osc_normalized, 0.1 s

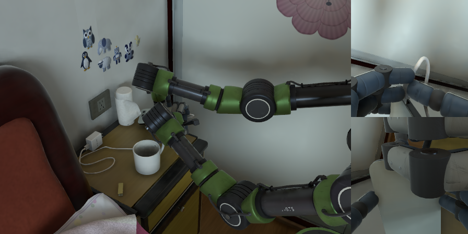R 751 -92 62, -10 -24 -97, -38 91 -18, 67, tips 0 -43 145, 12 40 146, -12 41 147. L 691 -120 66, 23 -95 -20, -33 12 -94, 0, tips 0 6 125, 12 -4 132, -12 -11 133. Camera 128 825 827, 44 -69 -58, -84 -54 -1

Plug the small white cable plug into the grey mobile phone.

[0.000, 0.000, 0.000, 0.000, 0.000, 0.000, 0.17, 0.000, 0.000, 0.000, 0.000, 0.000, 0.000, 0.000, 0.000, 0.000, -0.015, -0.008, 0.004, -0.002, 0.016, 0.011, 1.00, 0.000, 0.000, 0.000, 0.000, 0.000, 0.000, 0.000, 0.000, 0.000]
